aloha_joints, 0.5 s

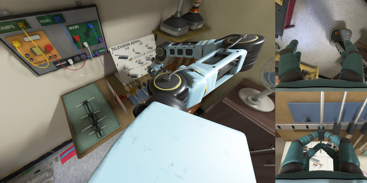R joints 75 133 -98 111 91 -57 -82, 197 -617 924, 18 -11 -98, 50 86 0, 9, tips 19 -12 129, 19 13 131, -19 5 130, -19 -5 130. L joints -67 77 94 122 100 -115 111, 304 439 1112, 0 0 -100, 0 -100 0, 112, tips 19 66 131, 19 -66 131, -19 -66 131, -19 66 131. Torso joints 723. Base. Head -66 52. Camera 81 -69 1416, 25 -56 -79, -91 -41 0
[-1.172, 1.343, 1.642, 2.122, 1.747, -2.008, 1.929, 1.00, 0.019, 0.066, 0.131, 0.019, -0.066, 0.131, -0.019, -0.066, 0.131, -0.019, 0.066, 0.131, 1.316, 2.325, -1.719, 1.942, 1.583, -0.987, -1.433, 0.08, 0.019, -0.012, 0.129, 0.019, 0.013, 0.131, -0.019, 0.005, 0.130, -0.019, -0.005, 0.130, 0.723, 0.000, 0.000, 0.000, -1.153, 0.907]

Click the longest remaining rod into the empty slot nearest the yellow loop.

[-1.172, 1.343, 1.642, 2.122, 1.746, -2.008, 1.929, 1.00, 0.019, 0.066, 0.131, 0.019, -0.066, 0.131, -0.019, -0.066, 0.131, -0.019, 0.066, 0.131, 1.333, 2.314, -1.761, 1.914, 1.612, -0.959, -1.491, 0.00, 0.018, 0.014, 0.115, 0.020, -0.030, 0.096, -0.019, -0.033, 0.096, -0.019, 0.033, 0.096, 0.723, 0.000, 0.000, 0.000, -1.153, 0.907]
